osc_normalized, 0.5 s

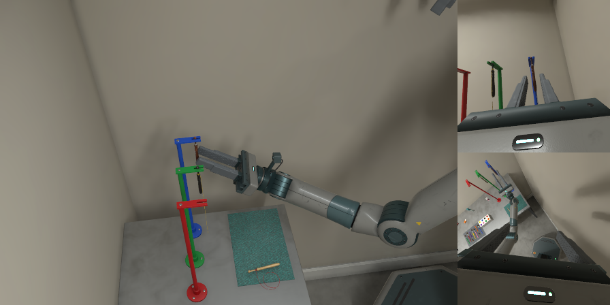R 385 30 677, 31 27 -91, 6 -96 -26, 128. L 770 518 335, 67 54 51, 63 -78 0, 33. Camera 166 1106 1137, 47 -55 -69, -78 -62 -4

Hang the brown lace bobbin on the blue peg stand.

[-0.002, -0.001, 0.000, 0.000, 0.000, 0.000, -1.00, -0.353, -0.290, 0.000, -0.003, 0.006, 0.000, 0.02]
